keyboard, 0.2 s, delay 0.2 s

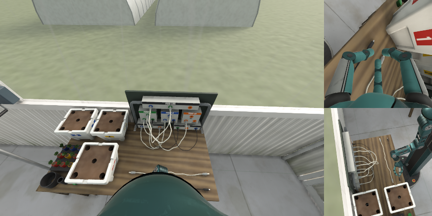R -181 871 132, -79 59 17, -11 -40 91, 24, tips 0 -20 152, 17 10 152, -18 10 153. Base. Camera 1694, 0 74 67, 100 0 0

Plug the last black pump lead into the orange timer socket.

> f4 s1
